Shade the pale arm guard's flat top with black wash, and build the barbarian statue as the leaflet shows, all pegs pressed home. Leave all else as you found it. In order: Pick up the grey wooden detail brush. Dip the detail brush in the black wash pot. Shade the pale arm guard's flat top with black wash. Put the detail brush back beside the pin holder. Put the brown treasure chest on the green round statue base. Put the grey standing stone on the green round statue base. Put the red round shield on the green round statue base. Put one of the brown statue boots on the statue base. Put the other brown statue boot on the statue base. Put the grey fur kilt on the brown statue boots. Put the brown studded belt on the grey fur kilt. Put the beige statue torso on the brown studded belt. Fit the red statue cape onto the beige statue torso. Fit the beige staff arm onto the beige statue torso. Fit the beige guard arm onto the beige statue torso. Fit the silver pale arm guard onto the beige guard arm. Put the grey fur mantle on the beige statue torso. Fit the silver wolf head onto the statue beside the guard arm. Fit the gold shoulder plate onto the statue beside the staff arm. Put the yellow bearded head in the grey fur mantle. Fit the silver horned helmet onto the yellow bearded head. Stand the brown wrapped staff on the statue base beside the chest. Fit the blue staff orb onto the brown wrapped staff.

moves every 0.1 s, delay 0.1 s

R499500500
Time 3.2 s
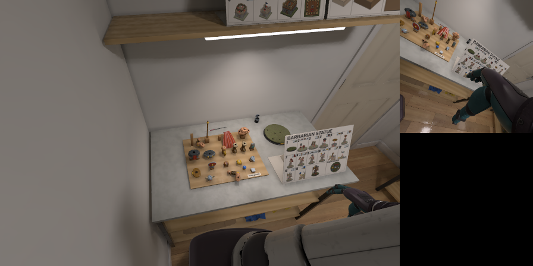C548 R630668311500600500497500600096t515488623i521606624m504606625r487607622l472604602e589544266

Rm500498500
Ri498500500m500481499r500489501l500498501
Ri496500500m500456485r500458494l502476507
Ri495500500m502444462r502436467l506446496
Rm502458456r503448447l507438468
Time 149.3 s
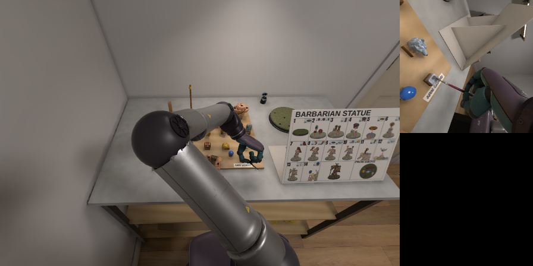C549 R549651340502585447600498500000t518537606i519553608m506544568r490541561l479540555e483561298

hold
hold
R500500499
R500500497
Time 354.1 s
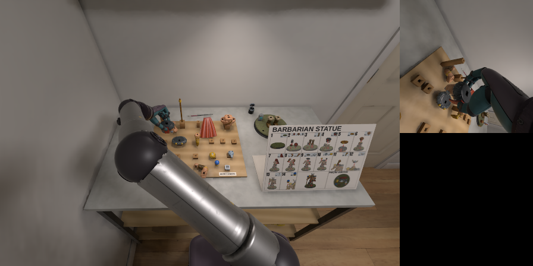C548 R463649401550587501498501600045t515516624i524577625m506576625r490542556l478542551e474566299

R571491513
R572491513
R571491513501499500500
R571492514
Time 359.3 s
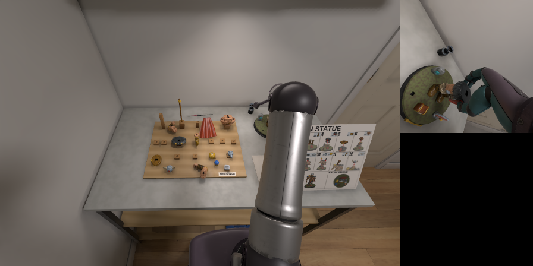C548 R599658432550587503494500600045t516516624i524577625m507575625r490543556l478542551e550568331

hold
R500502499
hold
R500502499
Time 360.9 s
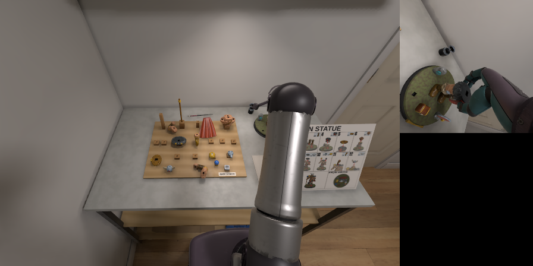C548 R599659432550587503494500600045t515516624i524577625m506575625r490543556l478542551e550568332

Rt500499500i500501500m500501500
Rt500497500i500503500m500503500
Rt500496500i500504500m500504500
Rt500493500i500508500m500509500r500499502l500499501
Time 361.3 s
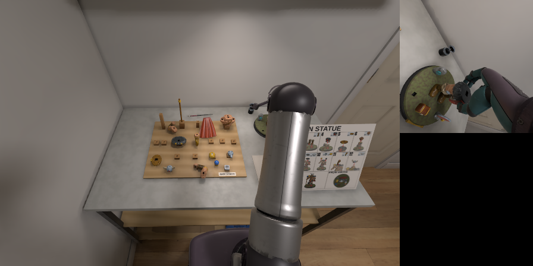C548 R599659432550587503494500600050t515513624i524579625m506578625r490543556l478542551e550568332

Rt500495500i500505500m500507500r500500504l501498505
Rr500499504l501497505
Rr500497505l501498505
Rt501500500r500497504l500500503
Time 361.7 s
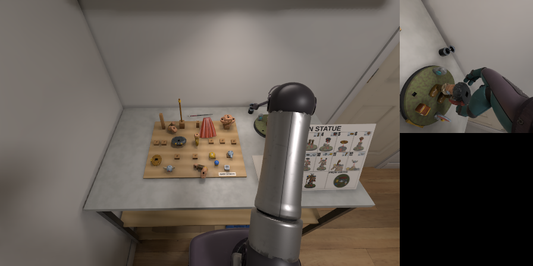C548 R599659432550587503494500600062t514508624i524585625m506585625r490541561l479539556e550568332

Rr500499504l500500503
R500495498t500501500r500501503
R500489498r500500502
R500480499500501500500l501500501
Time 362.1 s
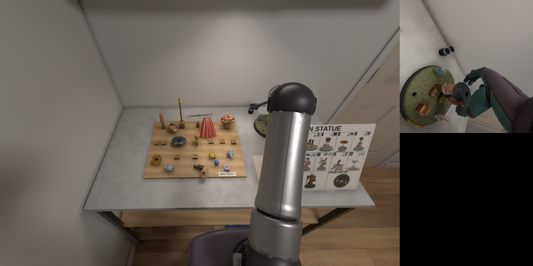C548 R599658432550587503494500600061t515509624i524585625m506585625r490540565l478539559e550568331

R500471499500502501500r500500501
R494471497500505501500
R486478494500507502500
R472489489500509503500
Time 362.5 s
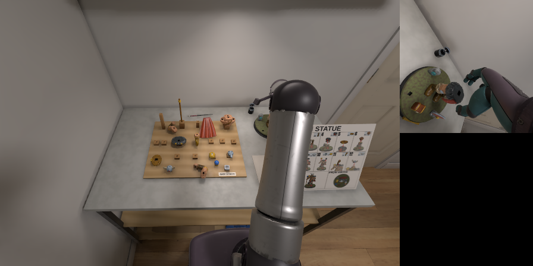C548 R598650431549587501497500600061t515509624i524585625m506585625r490540566l479539559e547564329

R459499485500512504500
R449504480501515505500
R442507477501517505500
R439507476501518505500
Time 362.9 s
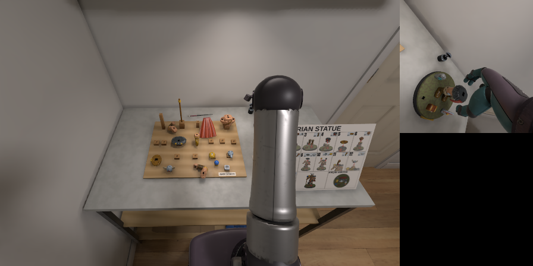C548 R584650426545589495512500599061t515509624i524585625m506585625r490540566l479539559e531561327

R437507475501518505500
R437508475501518506500
R437508475502518506500
R437508475502518506500
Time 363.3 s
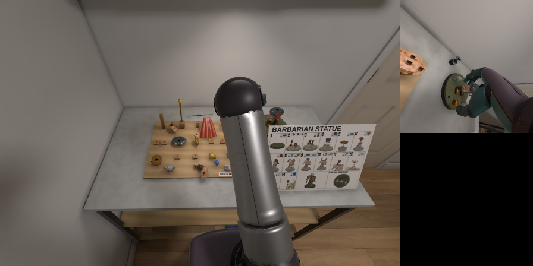C548 R561654417535593487534500594061t515509624i524585625m506585625r490540566l479539559e511561323

R437508475502518505500
R438508474502518505500
R438509474503518505500
R438509474503519505500
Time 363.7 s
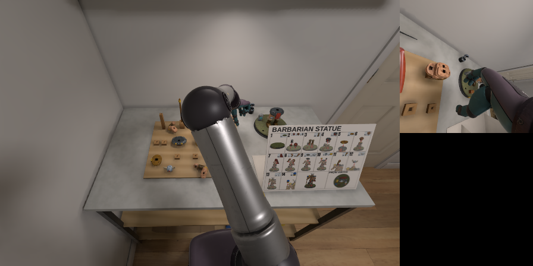C548 R542656409528595484551500586061t515509624i524585625m506585625r490540566l479539559e496563316

R438509474503519505500
R437508475503518504500
R438509474504518504500
R438508474504518504500
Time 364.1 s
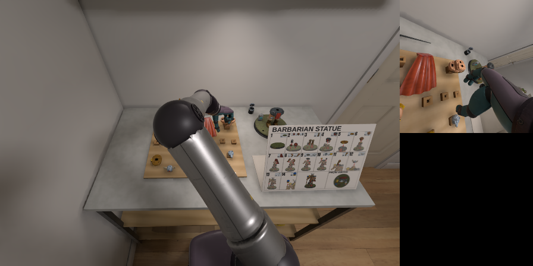C548 R518660400518597483570499571061t515509624i524585625m506585625r490540566l479539559e484567309

R438509473504518504500
R437508474504518504500
R437509474504518504500
R438508474505518503500
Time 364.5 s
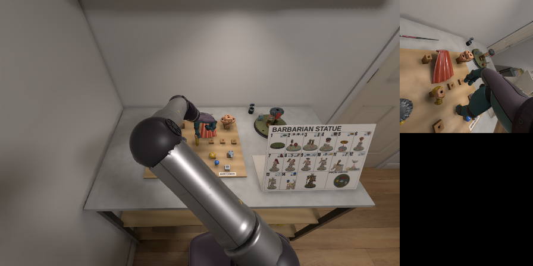C548 R496663391510598485584500555061t515509624i524585625m506585625r490540566l479539559e474571302

R438509473505518503500
R438509473505518503500
R437509473505518503500
R437508474505518502500
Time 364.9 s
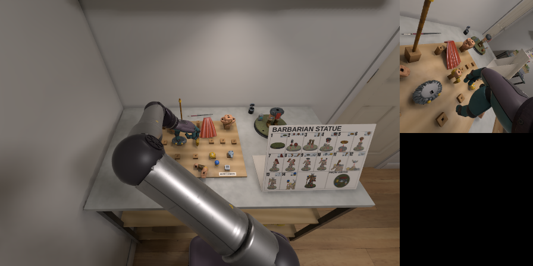C548 R477666384505599490592499539061t515509624i524585625m506585625r490540566l479539559e467578297

R437508473505518502500
R441508474505517502500
R445508476505516501500
R456509480504513501500
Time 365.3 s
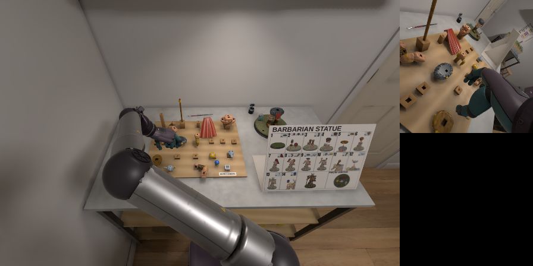C548 R456669376502600495598499519061t515509624i524585625m506585625r490540566l479539559e462586294

R467511485503511501500
R480514491502508501500
R491516495502506501500
R497515498
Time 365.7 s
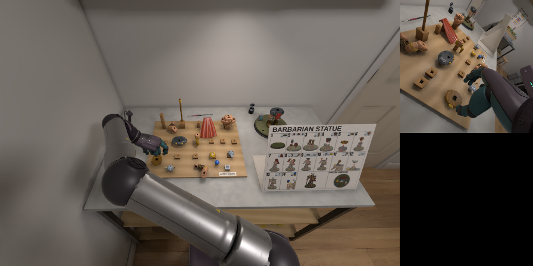C548 R446669370501600499600499506061t515509624i524585625m506585625r490540566l479539559e460588294

R500511499
R501506499
hold
hold
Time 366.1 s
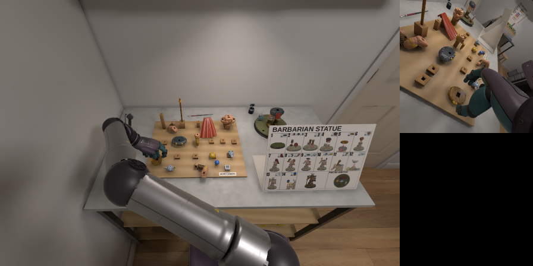C548 R445672370500600500600500504061t515509624i524585625m506585625r490540566l479539559e460589295

hold
hold
hold
R502499499
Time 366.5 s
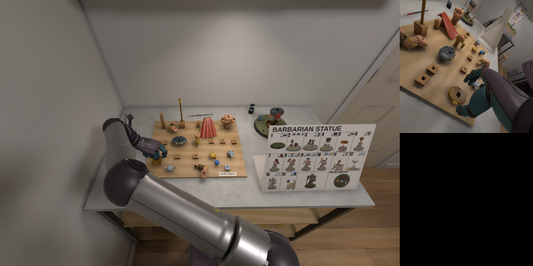C548 R445672370500600500600500504061t515509624i524585625m506585625r490540566l479539559e460589295

hold
hold
hold
R501503499
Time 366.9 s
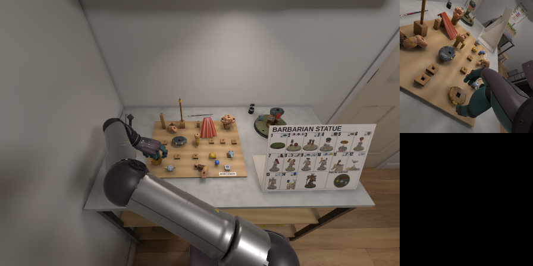C548 R445672370500600500600500504061t515509624i524585625m506585625r490540566l479539559e460589295

R501507499500501500500
R501514499
R501518500
R501517500
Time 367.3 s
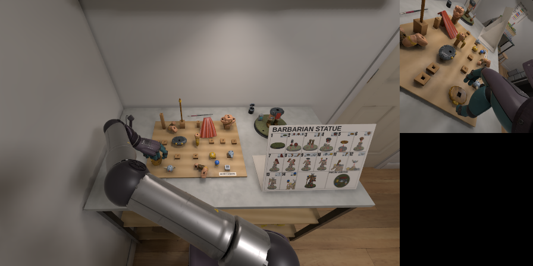C548 R445676370500600500600500504061t515509624i524585625m506585625r490540566l479539559e460591296

R501514499501500500500
R501509499
R501506499
hold
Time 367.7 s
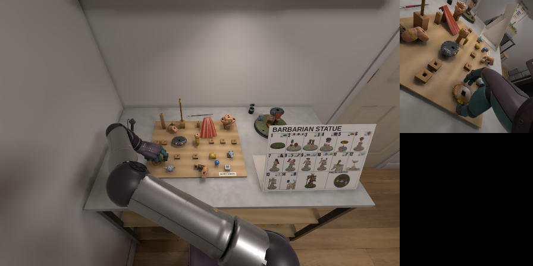C548 R445680370501600500600499504061t515509624i524585625m506585625r490540566l479539559e459594296

hold
hold
hold
hold
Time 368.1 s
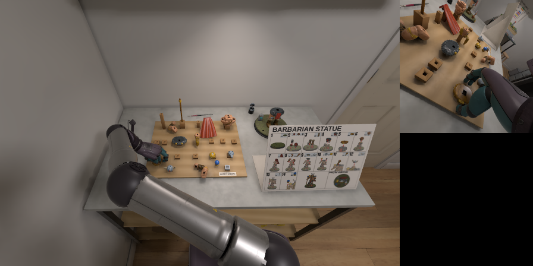C548 R445681370501600500600499504061t515509624i524585625m506585625r490540566l479539559e459594296

R500500499
R500501499
R501502499
R501502499
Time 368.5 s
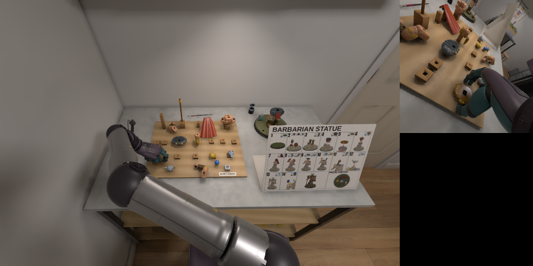C548 R445681370501600500600499504061t515509624i524585625m506585625r490540566l479539559e459595296

R501502499
R501499499
hold
hold
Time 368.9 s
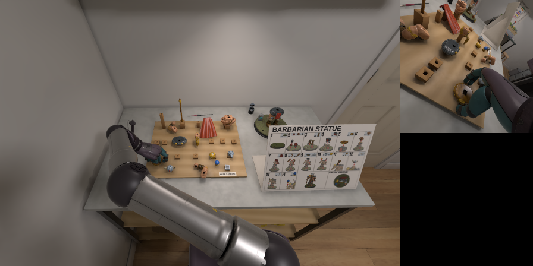C548 R445686372500600500600500504061t515509624i524585625m506585625r490540566l479539559e458600297

hold
Rt501500500
hold
Rt500502500i500499500m500499500
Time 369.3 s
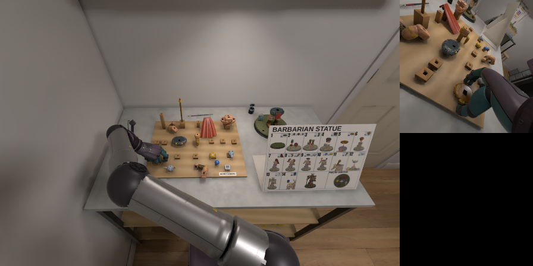C548 R445681370501600500600499504061t515509624i524585625m506585625r490540566l479539559e459595296

Rt500506500i500495500m500495500
hold
Rt500505500i500495500m500495500
Rt500504500i500495500m500495500
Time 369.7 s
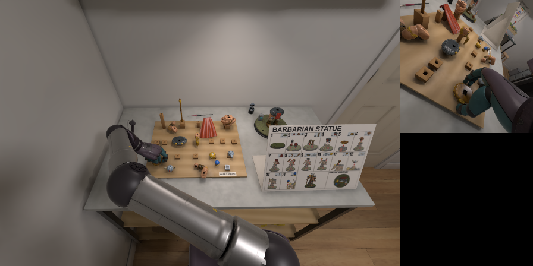C548 R445681370500600500600500504053t515513624i524581625m506581625r490540566l479539559e459594296

Rt500504500i500495500m500495500
Rt500504500i500495500m500495500
R501497499t500501500i500499500m500499500
R501494499t500507499i499497499m500498499r500500499l500500499
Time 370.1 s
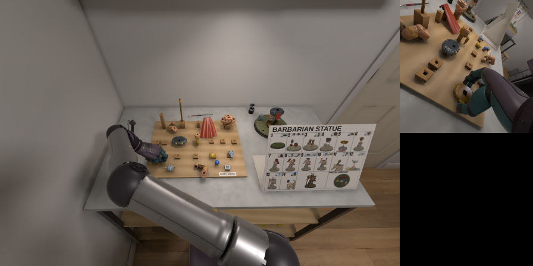C548 R445681370500600500600500504048t515513624i524577626m506577625r490540566l479539559e459594296

R501488499t501513499i499495499m500496499r500500497l500500497
R501483499t501516498i499493499m500494498
R501477499t501514498r500500497
R501472499t501515498i499491499m500492498r500500497l501501498
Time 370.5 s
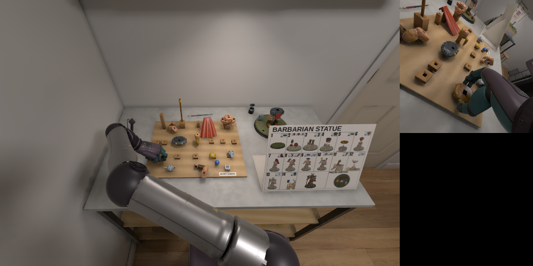C548 R445677370500600500600500504046t515516624i524577625m506577625r490540563l479539557e459592295

R501472499l501501498
R501478498r500500497l501501498
R501484498r500500497l500500498
R501490499
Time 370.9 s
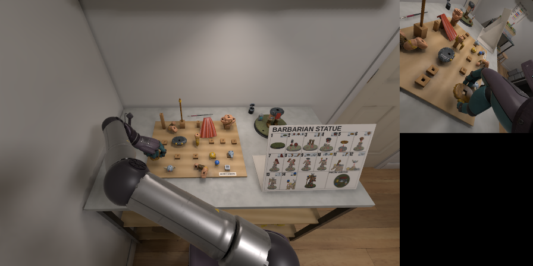C548 R445669370500600500600500504046t515516624i524576625m507576625r490540560l479540555e460587294

Rr500501497l500500498
hold
hold
R502499499i500492499r500501499l500501499
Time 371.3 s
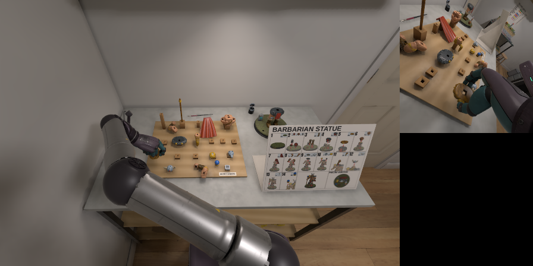C548 R445667370501600500600499504046t515516624i524576625m507576625r490541557l479540552e461587294

R507498501500498500500
R514496503500496500500
R527494509500493500500t500515498r499501499l500501499
R541492513501489500500
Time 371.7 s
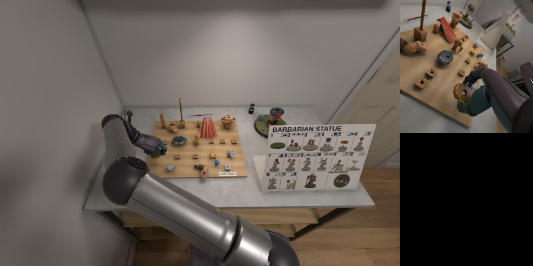C548 R449667372501600500600499508046t515516624i524576625m507576625r490542556l478542551e461584294

R554490519501486501500
R561488521501483501500
R566487523501482500500
R567487524501481500500
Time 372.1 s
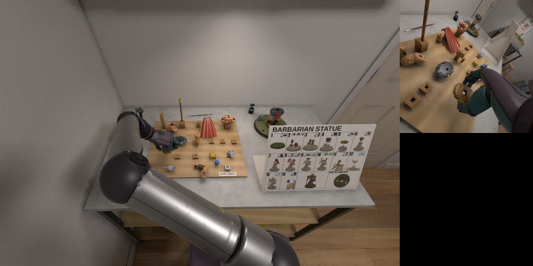C548 R465664378499600501597500523046t514516624i524576625m507576625r490542556l478542551e466574292

R567487524501481500500
R567487524501481500500
R567488523501482500500t502515498r500501500
R567488523501482500500
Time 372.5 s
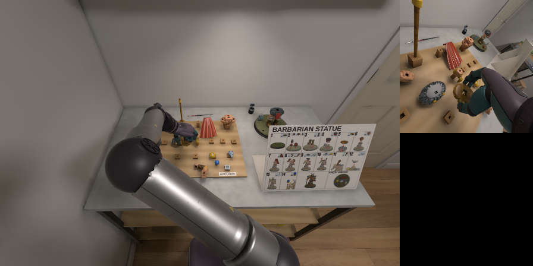C548 R489664389499600501589501546046t515516624i524576625m507576625r490542556l478542551e473569296

R567488523502481500500
R567487524502481501500
R568487524501481501500
R568487524501482501500
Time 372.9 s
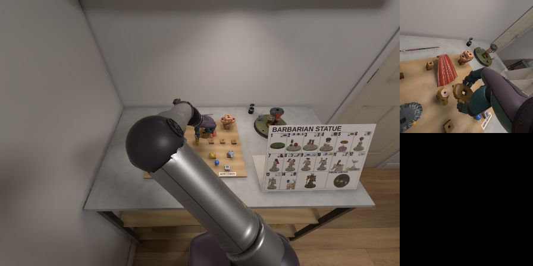C548 R508661396498600502578501562046t515515624i524576625m507576625r490543556l478542551e485560302

R567487524501482500500
R567487524501482500500
R567487524501481501500
R567487524501481501500
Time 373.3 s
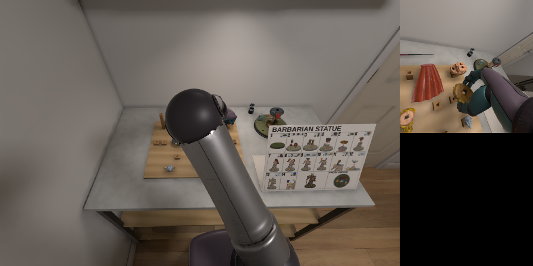C548 R530657404497600501563501577046t515515624i524576625m507576625r490543556l478542551e504554311

R567487524502481501500
R567487524502481501500
R567486524501481501500
R568486524501481501500
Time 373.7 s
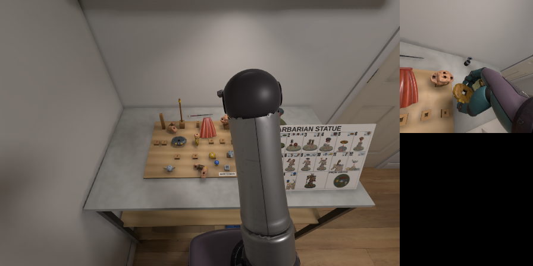C548 R552654413496600501545501589046t515515624i524576625m507576625r490543556l478542551e532551316

R568486524501482501500
R568487524501482502500
R567487524501481502500
R567487524501481502500
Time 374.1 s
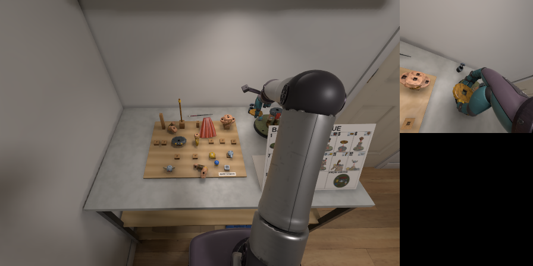C548 R574650421495600500525501597045t515516624i524576625m507576625r490543556l478542551e559556318

R563488522501483501500
R557490519501485501500
R545496514501487501500
R532504510501489501500
